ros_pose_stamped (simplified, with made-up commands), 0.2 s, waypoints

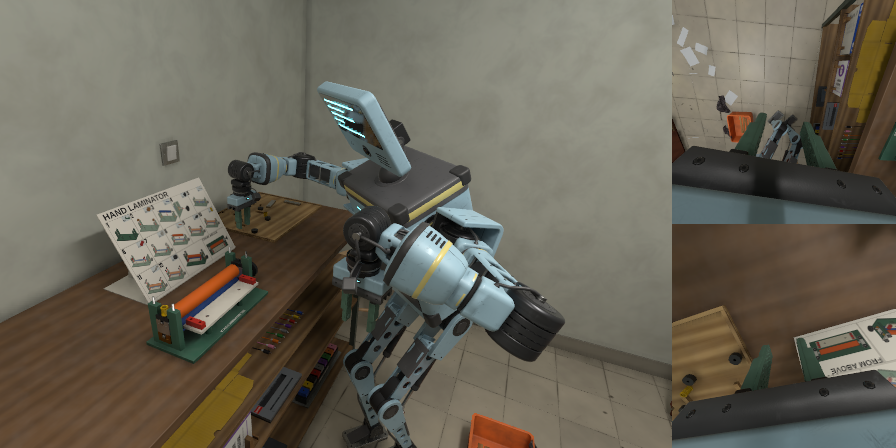R 443 -455 110, 0 -1 -100, 79 61 0, 35. L 380 337 221, 0 0 -100, 51 -86 0, 48. Base. Camera 719 883 719, -41 -82 -41, -90 43 5
right_pose: {position: {x: 0.4429, y: -0.4551, z: 0.1100}, orientation: {x: 0.441, y: 0.897, z: -0.003, w: 0.004}}
right_gripper: {position: 0.0353}
left_pose: {position: {x: 0.3796, y: 0.3366, z: 0.2210}, orientation: {x: -0.965, y: -0.264, z: 0.000, w: 0.000}}
left_gripper: {position: 0.0482}
base: {forward: 0.0000, left: 0.0000, turn_left: 0.000}

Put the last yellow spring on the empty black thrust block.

right_pose: {position: {x: 0.4432, y: -0.4539, z: 0.1104}, orientation: {x: 0.441, y: 0.898, z: -0.003, w: 0.004}}
left_pose: {position: {x: 0.3797, y: 0.3378, z: 0.2206}, orientation: {x: -0.965, y: -0.264, z: 0.000, w: 0.000}}
base: {forward: -0.0320, left: -0.0278, turn_left: -0.023}
